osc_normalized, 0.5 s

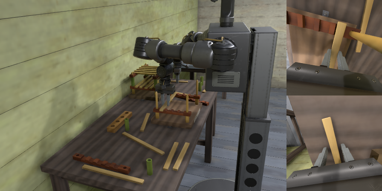R 398 -768 13, 0 0 -100, -1 100 0, 44. L 371 -86 97, 0 0 -100, 99 -13 0, 21. Base. Camera 91 1308 715, 27 -89 -37, -96 -27 -6

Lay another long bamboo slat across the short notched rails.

[0.001, 0.000, 0.001, -0.001, -0.004, 0.000, 1.00, 0.000, -0.001, 0.002, 0.000, 0.000, 0.000, 0.34, 0.000, 0.000, 0.000]
